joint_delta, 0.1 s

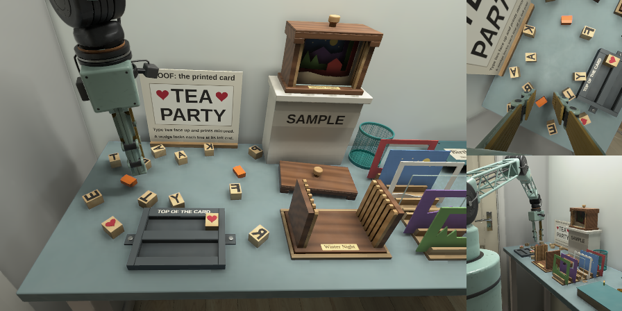R joints 40 67 54 -5 59 -55, 810 -697 79, -4 -6 -100, -30 95 -5, 47. Torso joints 272. Camera 618 -189 471, -6 -80 -60, -100 4 5

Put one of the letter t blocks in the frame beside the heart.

R514533424556484414499
